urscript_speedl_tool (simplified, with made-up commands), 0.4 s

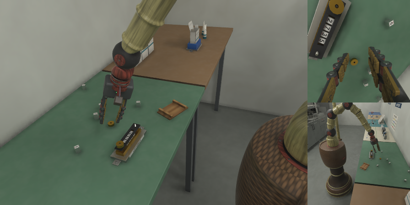R -195 514 670, -36 92 15, -93 -33 -16, 45. Base. Camera 618, -4 57 82, 100 7 0

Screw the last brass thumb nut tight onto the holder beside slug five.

speedl(in_tool([-0.118, 0.012, 0.035, 0.25, 0.36, -1.73]), a=5)
rq_move(167)
set_base([0.000, 0.000, 0.000])
